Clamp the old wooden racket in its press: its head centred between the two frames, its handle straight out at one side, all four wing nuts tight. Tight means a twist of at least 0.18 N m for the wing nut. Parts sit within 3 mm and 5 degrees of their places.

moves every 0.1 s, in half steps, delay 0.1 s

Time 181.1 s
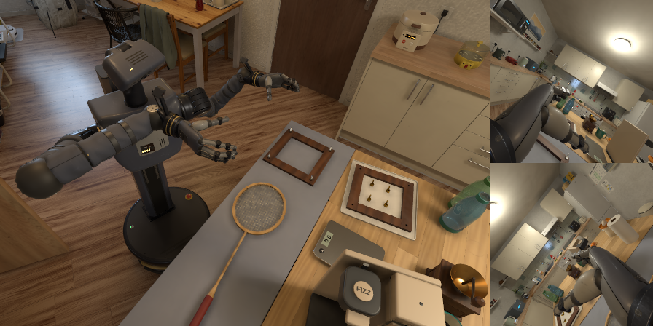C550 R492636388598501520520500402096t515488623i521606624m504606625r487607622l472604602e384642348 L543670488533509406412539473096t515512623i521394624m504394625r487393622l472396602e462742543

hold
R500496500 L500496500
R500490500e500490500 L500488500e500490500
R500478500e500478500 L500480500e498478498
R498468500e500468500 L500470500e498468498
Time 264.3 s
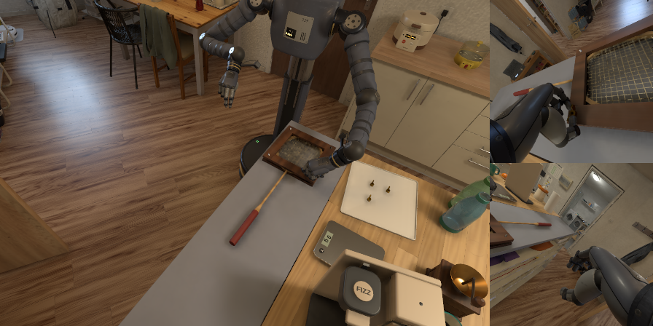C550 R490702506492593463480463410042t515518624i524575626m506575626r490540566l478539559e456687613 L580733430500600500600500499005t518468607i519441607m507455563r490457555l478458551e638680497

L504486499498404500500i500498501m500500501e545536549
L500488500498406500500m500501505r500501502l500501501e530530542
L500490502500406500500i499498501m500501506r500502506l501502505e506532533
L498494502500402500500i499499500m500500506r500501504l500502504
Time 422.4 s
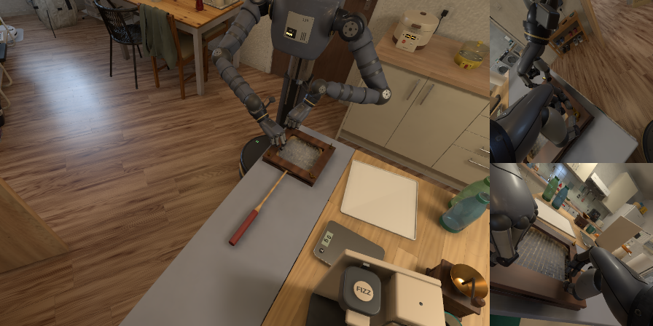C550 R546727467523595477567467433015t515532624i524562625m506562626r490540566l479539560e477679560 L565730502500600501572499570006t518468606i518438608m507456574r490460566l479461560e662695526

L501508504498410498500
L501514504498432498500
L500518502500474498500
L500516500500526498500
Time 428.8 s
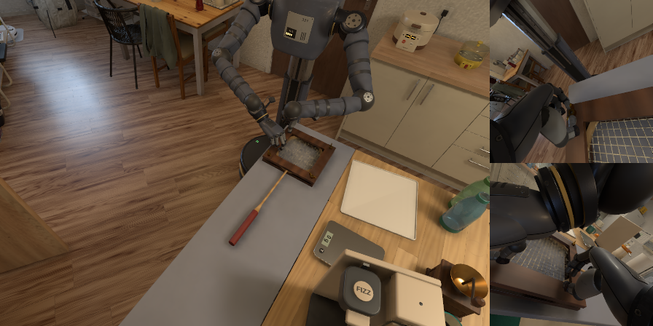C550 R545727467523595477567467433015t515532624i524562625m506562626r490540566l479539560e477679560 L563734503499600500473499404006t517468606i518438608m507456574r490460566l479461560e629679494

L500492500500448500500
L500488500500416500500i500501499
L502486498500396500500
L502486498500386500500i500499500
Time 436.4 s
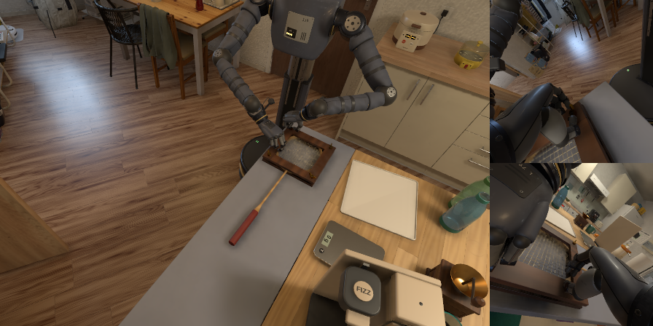C550 R545730467524594476567466434014t515533624i524562625m506562626r490540566l479539560e477681561 L564734503501600499575499434006t519468606i518437608m507456574r490460566l479461560e655679503

L498502502500590500500t498499500
L500502502500576500500i501503499
L500502500500558500500e451492478
L502502500500544498500t495498499
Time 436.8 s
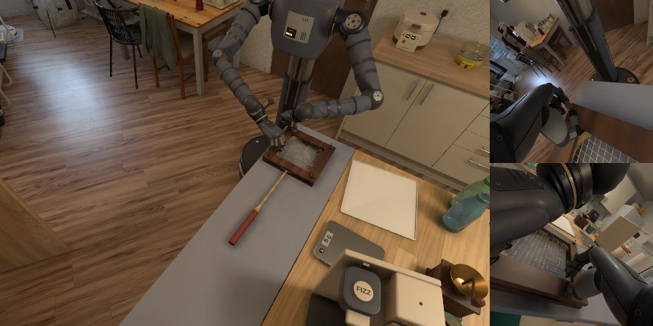C550 R545729467524594476567466434014t516533624i524562625m506562626r490540566l479539560e477681561 L563734503500600500519500402008t521469607i518437609m507456574r490460566l479461560e640680497

L502502500500530498500t493497499i501504498
Rt499476503
Lt491497498i501505497
Lt490496498
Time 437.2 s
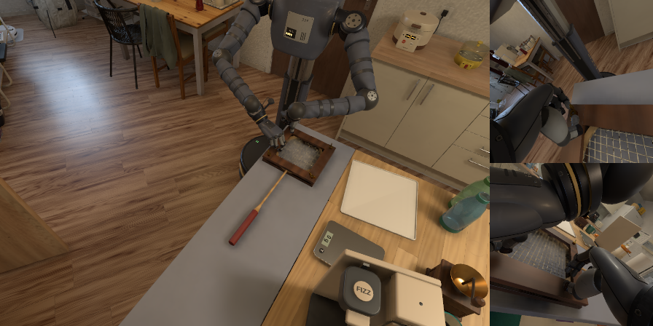C550 R545729467524594476567466434014t516533624i524562625m506562626r490540566l479539560e477681561 L563734503500600500497500400008t522469607i517437609m507456574r490460566l479461560e634679494

Lt489496498
Rt499477502
Lt489495497i501506496
hold
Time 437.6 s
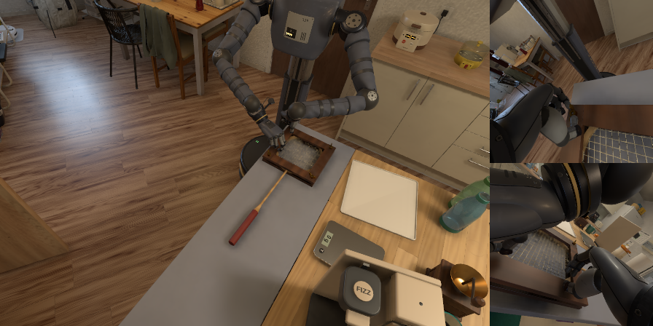C550 R545729467524594476567466434014t515533625i524562625m506562626r490540566l479539560e477681561 L563734503500600500497500400008t520469607i517437609m507456574r490460566l479461560e634678494

L502502500500494500500t489496497i501505496
Rt499477502 L502500500500478500500
L502496500500462500500i501505496
L502488500500448500500i501504496
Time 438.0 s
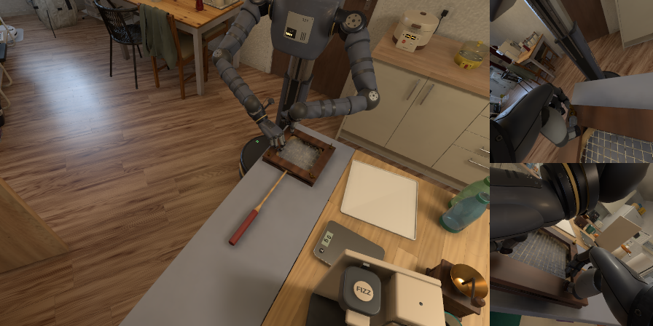C550 R545729467524594476567466434014t516533624i524562625m506562626r490540566l479539560e477681561 L564734503500600500505500400007t518469607i518437609m507456574r490460566l479461560e636679495

L500476500498440500500i501504496
L499464496498438500500t496496496i501504496
L501468484500438500500
Rt499478502 L511486468500438500500t505502501i499498502
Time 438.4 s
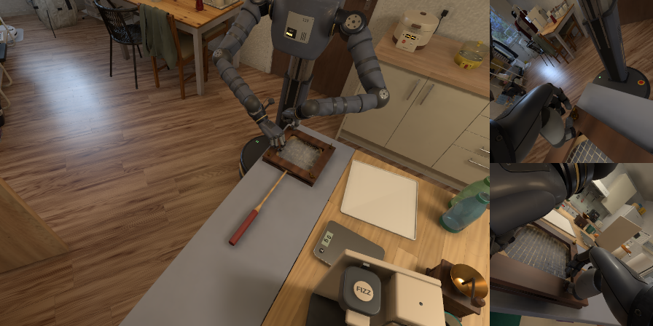C550 R545729467524594476567466434014t515532624i524562625m506562626r490540566l479539560e477681561 L564729503500600500547500412003t510466605i519440605m507456574r490460566l479461560e648677498

L517496458500438500500t507503503i499496504
L519498456500438500500t506503503
L518500454500438500500t504502501
L516500454500440500500
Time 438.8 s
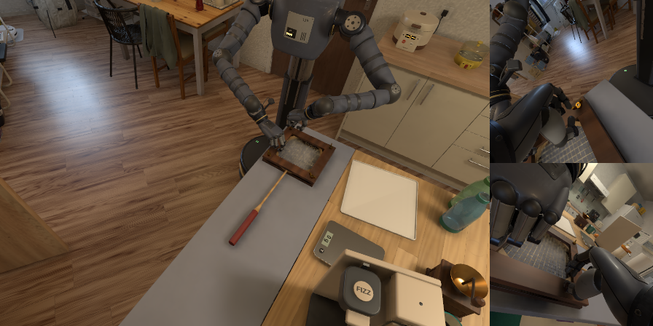C550 R545730467524594476567466434014t515533623i524562625m506562626r490540566l479539560e477681561 L568726496501600500583499444006t516468606i518437608m507456574r490460566l479461560e660674503

L516498454500440500500e542474517
L516498454500438500500
Rt500478503 L517500456498438500500
L515500457498438500500
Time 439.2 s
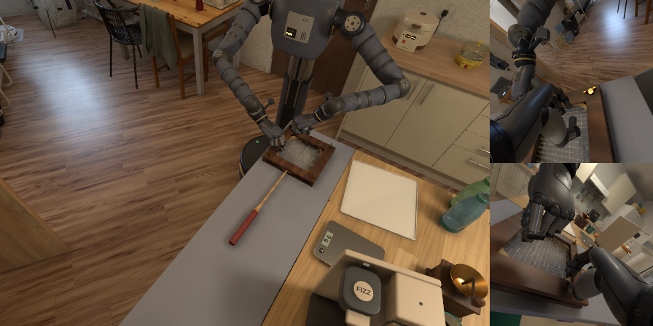C550 R545730467524594476567466434014t515533623i524562625m506562626r490540566l479539560e478681561 L572726486501600501599499488008t518469606i518437608m507456574r490460566l479461560e669669506

L515500457500438500500
L515500457500438500500
L511500459500440500500
L510502462500444500500
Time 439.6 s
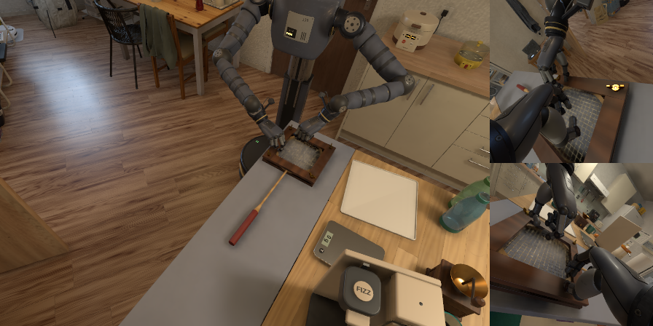C550 R545730467524594476567466434014t515533623i524562625m506562626r490540566l479539560e477681561 L575725477500600500594500535008t518469606i518437608m507456574r490460566l479461560e673668509

L508502466500450500500
L509500468500452500500
L508502466500450500500
L508502464500444498500
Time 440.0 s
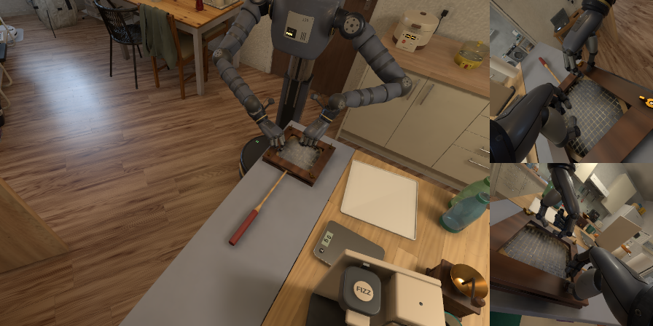C550 R545730467524594476567466434014t515533623i524562625m506562626r490540566l479539560e477681561 L578725470500600500572500569008t518469606i518437608m507456574r490460566l479461560e672671511

L508502462500440498500
Rt501479503 L505502461500438500500
L505502461500438500500
L504502463502440498500
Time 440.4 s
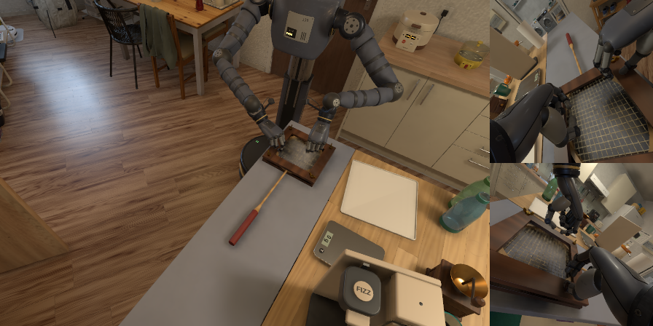C550 R545730467524594476567466434014t515533623i524562625m506562626r490540566l479539560e477681561 L580725462499600500535500594008t518469606i518437608m507456574r490460566l479461560e665680511

L502502467502446498500e449528487
L501504473500454498500
L501504473500454498500
L503504469500446500500
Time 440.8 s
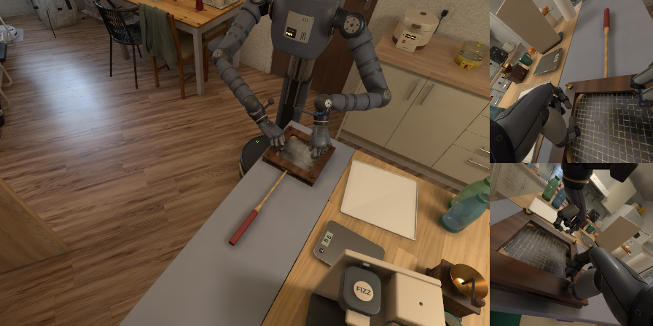C550 R545730467524594476567466434014t516533623i524562625m506562626r490540566l479539560e477681561 L581725455499600500494500600008t518469606i518437608m507456574r490460566l479461560e655686509

L500504465500442500500
L498504466500440498500
L500504465502438498500e428508480
L500504465502438498500
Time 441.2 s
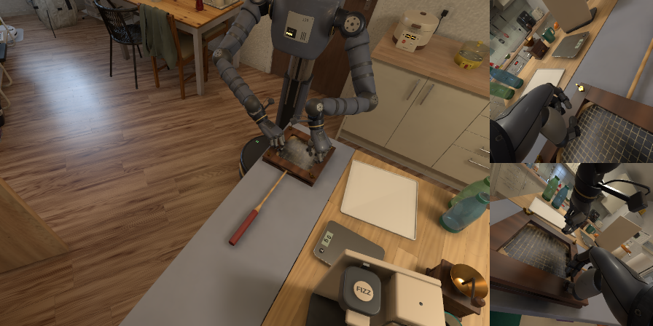C550 R545730467524594476567466434014t516533623i524562625m506562626r490540566l479539560e477681561 L581726448499600500452500588008t518469606i518437608m507456574r490460566l479461560e641691507

Rt500478504 L498504466500438498500
L496506468500438500500e431488478
L495504470500444500500e464444447
L497504472500450500500e482420434
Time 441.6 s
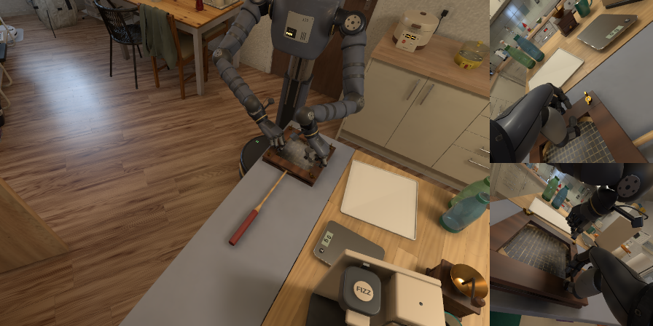C550 R545729467524594476567466434013t515533625i524562625m506562626r490540566l479539560e477681561 L581726442499600500417499555008t518469606i518437608m507456574r490460566l479461560e625690502

Rt500477502 L503504471500450500500e477430449
L501504471500448500500e457446463
L496502468500444500500e439458476
Rt500478501 L497502470502450500500e437468489
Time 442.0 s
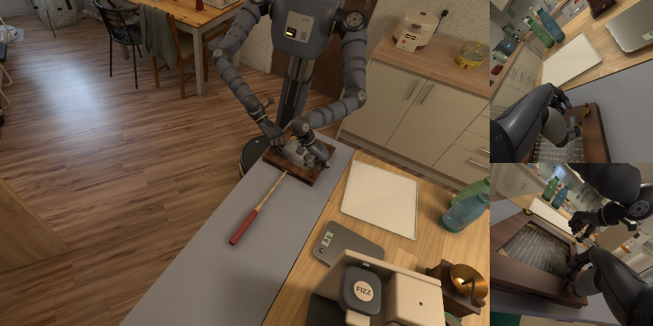C550 R545729467524594476567466434014t515533625i524562625m506562626r490540566l479539560e477681561 L581727436500600499402500519008t518469606i518437608m507456574r490460566l479461560e618675491

L498504478502462500500
L500504488500478500500
Rt499477502 L499504494500492500500
hold
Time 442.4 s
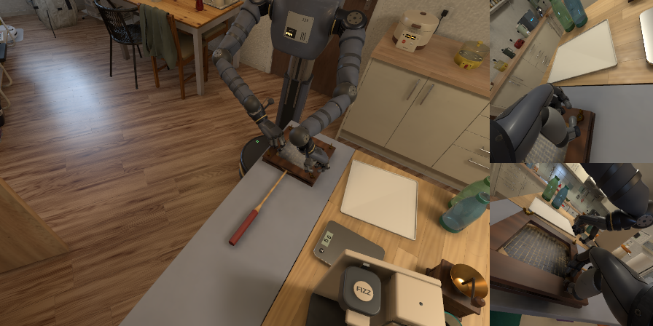C550 R545730467524594476567466434014t516533623i524562625m506562626r490540566l479539560e477681561 L581727432500600500401500489008t518469606i518437608m507456574r490460566l479461560e606670489

L500502498
hold
Rt499478503 Lt500498500i500501500
L495512497t500498499i500503499
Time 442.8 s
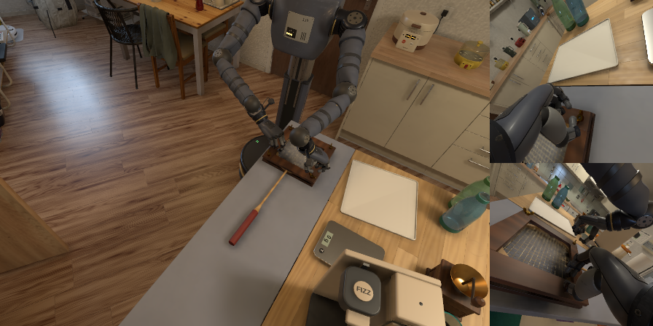C550 R545730467524594476567466434014t515533623i524562625m506562626r490540566l479539560e478681561 L581727432500600500401500488008t518469606i518437608m507456574r490460566l479461560e606670489

L491526495500498500500t500499500i500501500
L491532497
Rt500478504 L495530497
L499522496500520500500
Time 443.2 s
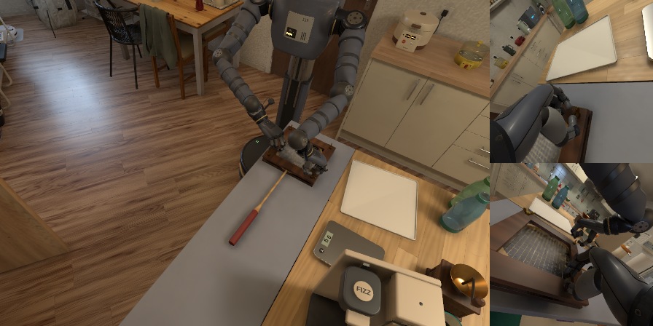C550 R545730467524594476567466434014t515533623i524562625m506562626r490540566l479539560e477681561 L580731432500600500401500487006t518468606i518438608m507456574r490460566l479461560e603671490

L501510496500544500500
Rt500478503 L504504497500568500500
L503502495500586500500e598514501
L501504496500596500500
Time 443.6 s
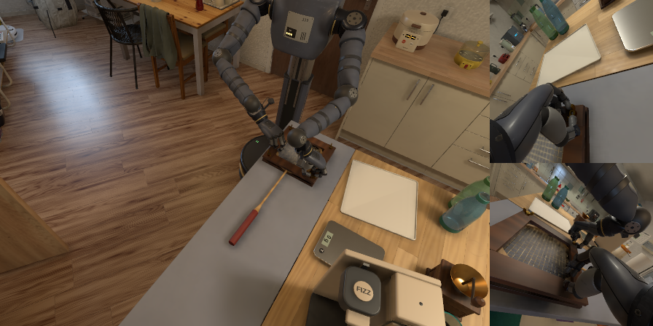C550 R545729467524594476567466434013t515533624i524562625m506562626r490540566l479539560e477681561 L580734431500600500402500519006t518468606i518438608m507456574r490460566l479461560e612675491

L502504498500600500500
Rt499478502 L501504496500600500500t497498500
L501504494502600500500e597474507
L501504494502600500500t495498500i500502499
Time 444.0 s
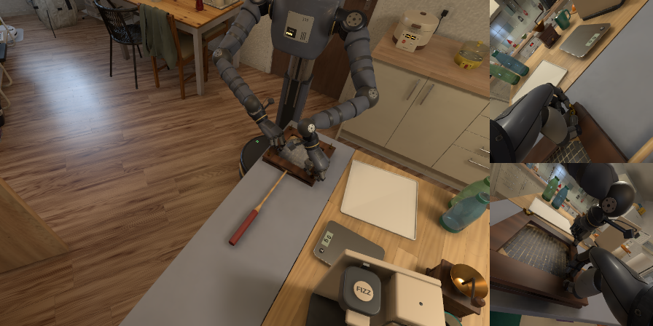C550 R545729467524594476567466434013t515533624i524562625m506562626r490540566l479539560e477681561 L580734431500600499441501580007t521469607i518437608m507456574r490460566l479461560e634674492

L499504494500600502500i500503499
Rt500477502 L499506494500600502500t494499499i501503498
L499506494500600502500t496499499e554460507
L497506496502588502500t497497498i501505498m500500499r500500498l500500499
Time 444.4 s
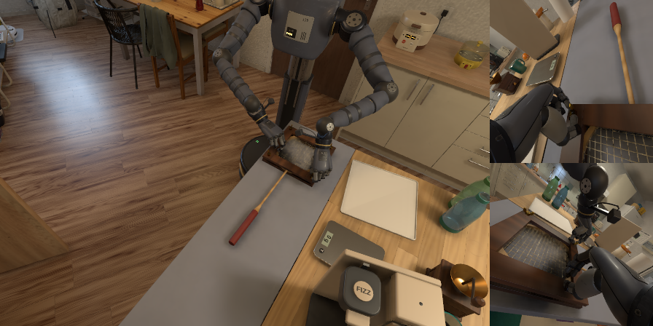C550 R545730467524594476567466434014t515533624i524562625m506562626r490540566l479539560e477681561 L580734430501600500512500599007t521468607i517436609m507456574r490460566l479461560e652668494

L497504496500574502500t497494497i501508497m500500497r500500497l501500497e519464495
L495504497500566502500t497491496i502512495r500500497
Rt500479503 L495504497500562500500m500500497r500500497l501499497
L495504497500560500500t496492496m500500497r500500497
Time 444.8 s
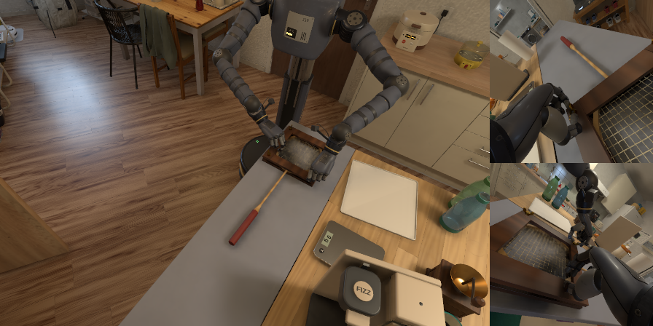C550 R545730467524594476567466434015t515532623i524562625m506562626r490540566l479539560e477681561 L581734430500600500565500576005t523466606i517435609m507456572r490460563l479461557e657660494

Rt500479503 L496504499502560500500t495493496m500500497r500500497l500500498
L494504499502560500500m500500497r500500497l500500498
Rt500479503 L494504499502564502500t494495497i502510495m500500497l500500498
L494504501502564502500i502509496m500500497r500499497l500499498
